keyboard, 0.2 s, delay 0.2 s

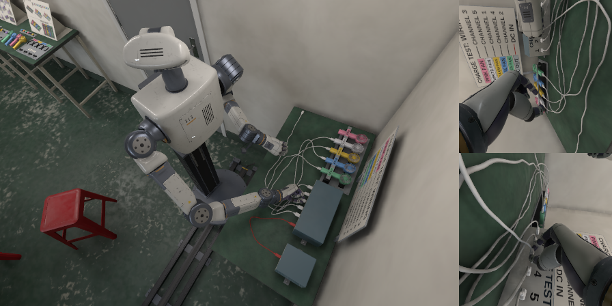R 226 1163 388, 74 57 -36, 50 -11 86, 2, tips 14 35 124, 16 59 125, 7 45 63, -10 43 56, -22 42 51. L 155 1068 634, 64 64 43, -56 0 83, 16, tips 16 -25 124, 15 -68 125, 7 -44 74, -10 -40 66, -22 -40 59. Base. Camera 1214, -10 86 50, 99 11 0

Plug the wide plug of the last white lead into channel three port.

R> x2 L> x1
